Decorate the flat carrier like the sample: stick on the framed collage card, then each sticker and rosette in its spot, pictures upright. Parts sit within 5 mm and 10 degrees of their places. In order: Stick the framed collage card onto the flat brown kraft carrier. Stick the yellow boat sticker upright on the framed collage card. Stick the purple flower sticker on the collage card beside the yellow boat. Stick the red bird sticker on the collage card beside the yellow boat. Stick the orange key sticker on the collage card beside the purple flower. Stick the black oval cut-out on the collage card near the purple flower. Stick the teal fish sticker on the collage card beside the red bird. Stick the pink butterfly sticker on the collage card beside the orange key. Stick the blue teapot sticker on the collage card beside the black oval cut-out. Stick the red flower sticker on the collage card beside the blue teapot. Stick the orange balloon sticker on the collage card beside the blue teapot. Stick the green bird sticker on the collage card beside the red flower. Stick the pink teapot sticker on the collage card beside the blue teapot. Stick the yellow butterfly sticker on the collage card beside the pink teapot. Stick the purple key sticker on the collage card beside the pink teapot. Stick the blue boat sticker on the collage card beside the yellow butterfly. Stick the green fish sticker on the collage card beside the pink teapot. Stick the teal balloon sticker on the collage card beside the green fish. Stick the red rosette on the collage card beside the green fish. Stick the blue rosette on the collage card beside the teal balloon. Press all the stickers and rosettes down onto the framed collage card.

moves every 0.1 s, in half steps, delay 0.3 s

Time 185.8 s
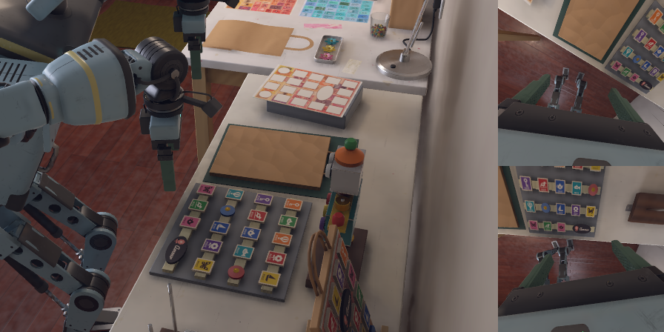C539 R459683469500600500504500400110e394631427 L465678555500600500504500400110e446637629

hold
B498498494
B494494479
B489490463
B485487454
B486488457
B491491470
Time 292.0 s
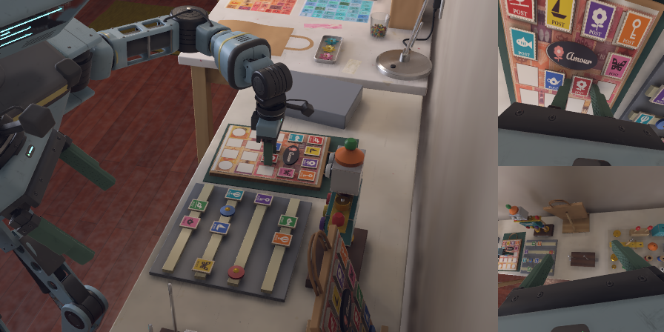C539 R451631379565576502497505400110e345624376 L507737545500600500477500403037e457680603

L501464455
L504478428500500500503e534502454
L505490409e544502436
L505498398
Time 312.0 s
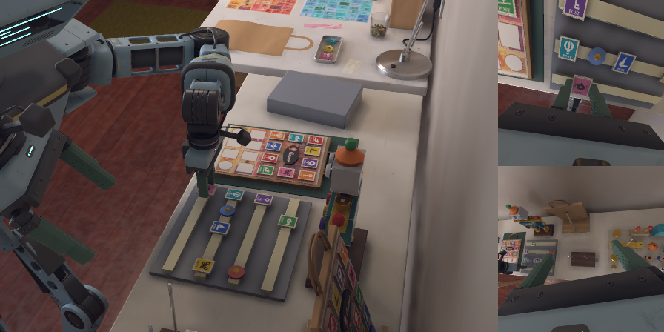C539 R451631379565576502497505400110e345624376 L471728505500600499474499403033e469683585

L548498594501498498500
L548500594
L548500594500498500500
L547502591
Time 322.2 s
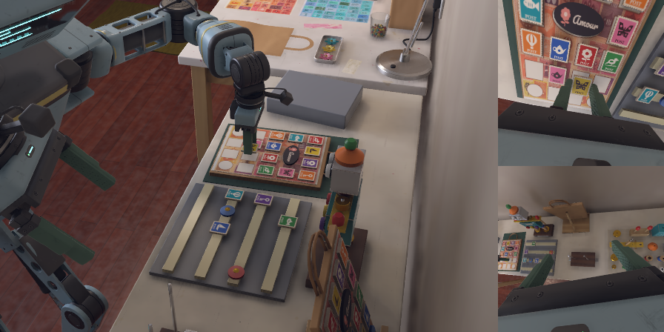C539 R451631379565576502497505400110e346624376 L495731547500600500477500403033e450676610

L500512500
hold
hold
L500502500
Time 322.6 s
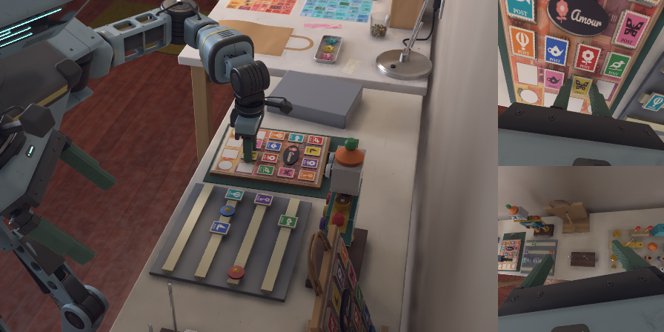C539 R451631379565576502497505400110e346624376 L495737547500600500477500403033e450677610

L500500500500500500510
L500500500500500500504
hold
hold
hold
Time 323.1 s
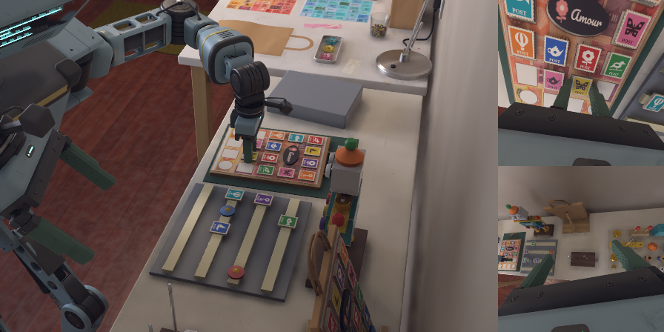C539 R451631379565576502497505400110e346624376 L495737547500600500477500403038e450677610

hold
L500490500
L500480500
L500466496
L502456486500500500503
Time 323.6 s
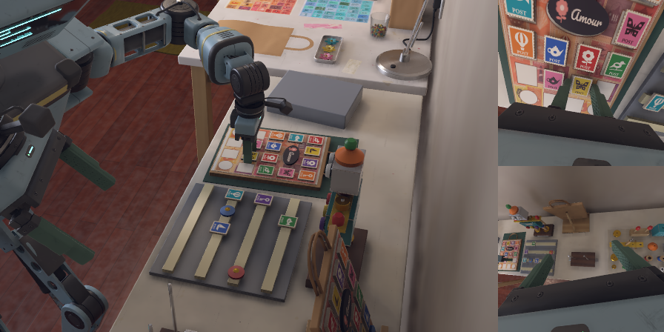C539 R451631379565576502497505400110e346624376 L495737547500600500477500403037e450677610

L506462464e525498476
L512476440500502500503
L514490419
L515498407500502500503
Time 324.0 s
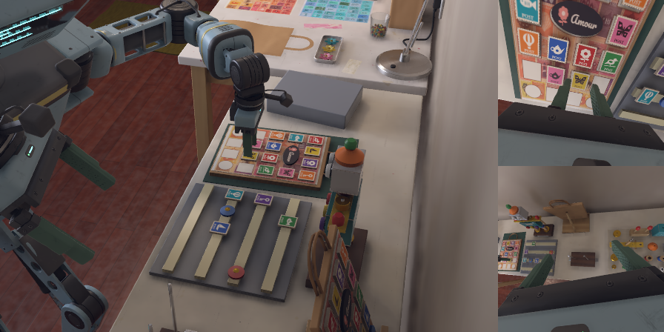C539 R451631379565576502497505400110e346624376 L495730546500600500477500403038e451677610

L517500401
L515502402500502500500
L514504408500504500500e541508422
L513506421
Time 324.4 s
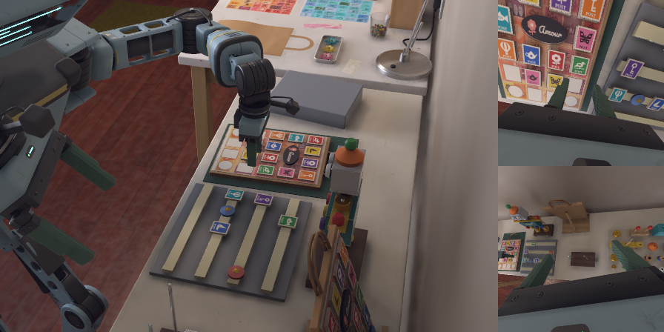C539 R451631379565576502497505400110e345624376 L498727530500600500476500403044e461679598

L510506446
L503506471498500499503
L500504489
L501502498
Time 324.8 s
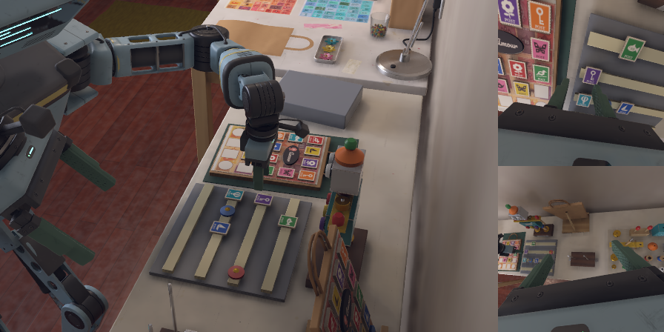C539 R451632379565576502497505400110e346624376 L501728510500600500474500403044e471682580

hold
hold
hold
hold
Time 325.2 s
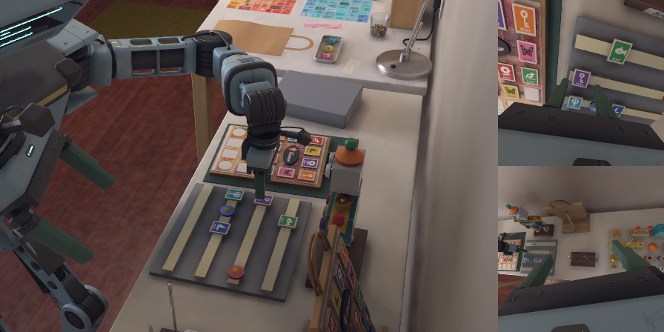C539 R451631379565576502497505400110e346624376 L502728506500600499474499403047e472683577

L500514500
L502526501
L502530501502502501500
L500528500
L499522497
L500512500
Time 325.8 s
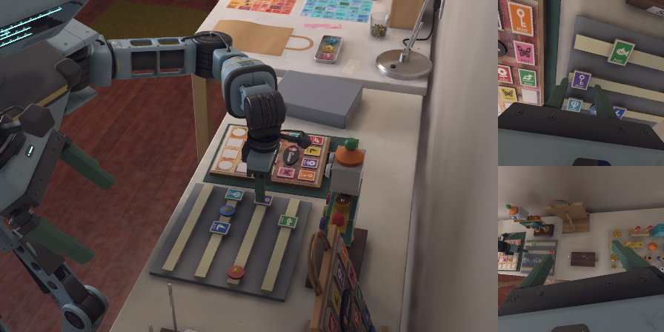C539 R451631379565576502497505400110e345624376 L502731506500600499474500403047e472684577

L500506500
hold
hold
L500498500500500500482
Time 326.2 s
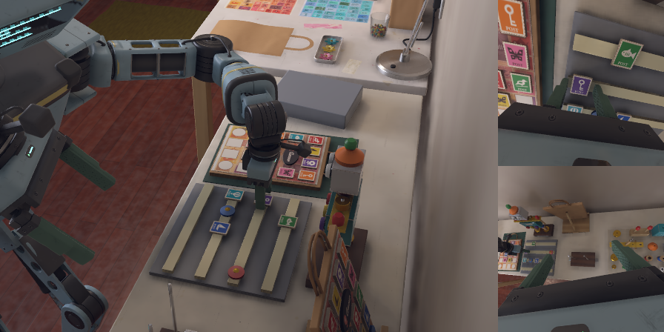C539 R451631379565576502497505400110e345624376 L502736506500600500473500404047e472686577

hold
hold
hold
hold
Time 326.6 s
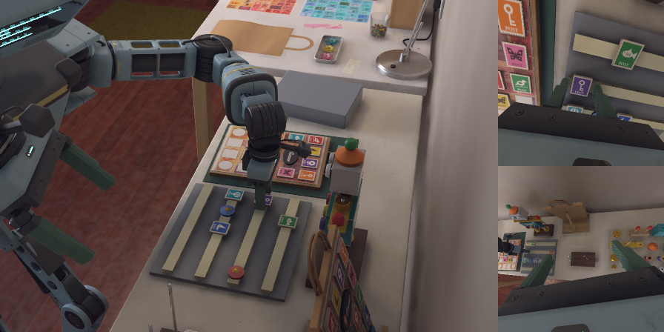C539 R451631379565576502497505400110e345624376 L502736506500600500473500404040e472686577

L500500500500500500494
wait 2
L500492500
L500482500
L501468509
L499462523500498500500
L498470547
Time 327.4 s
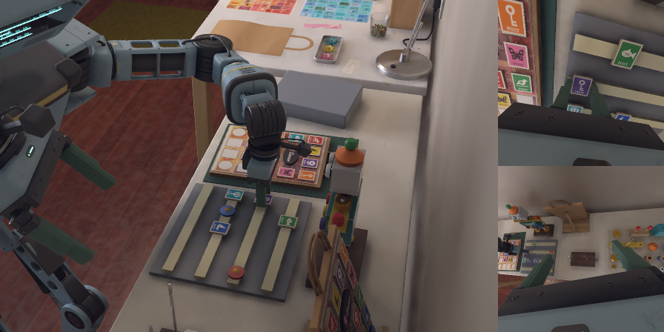C539 R451631379565576502497505400110e346624376 L502735506500600500473500404033e472685577

L499482571
L499492591500498500500
L499498601
L498500603
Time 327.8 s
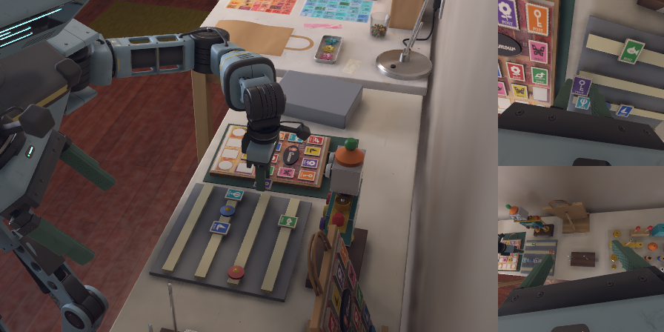C539 R451631379565576502497505400110e345624376 L502728513500600500474500403033e470683581

L496500602502498501500
L497498601
L498498603500498500500
L498500603500498500500
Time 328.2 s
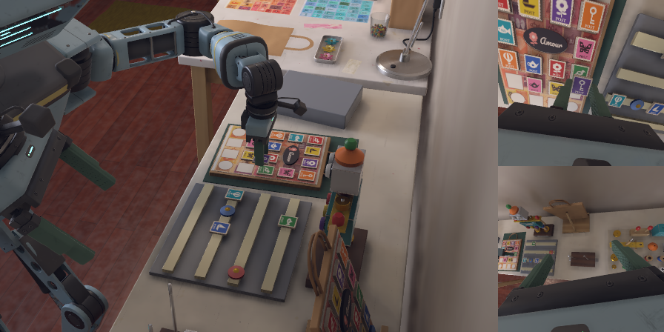C539 R451631379565576502497505400110e346624376 L501728535500600500475500403033e461680598

L497500601
L498506588500498500500
L498512573
L499514543
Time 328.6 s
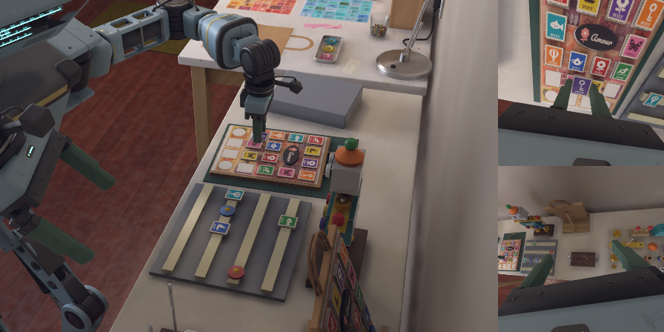C539 R451631379565576502497505400110e346624376 L501728557500600500477500403033e448675612

L500512520
L500508506
hold
hold
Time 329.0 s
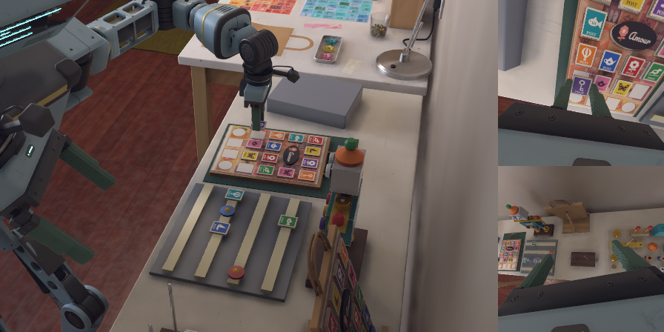C539 R451631379565576502497505400110e346624376 L500730570500600500477500403033e440671618

hold
L501512498
L503524499
L502528501
L500524500
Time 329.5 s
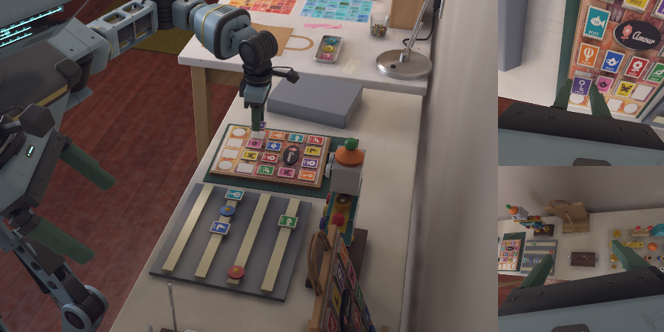C539 R451631379565576502497505400110e345624376 L500731571500600500477500403033e439671619

L500516500
L500510500
L500506500
hold
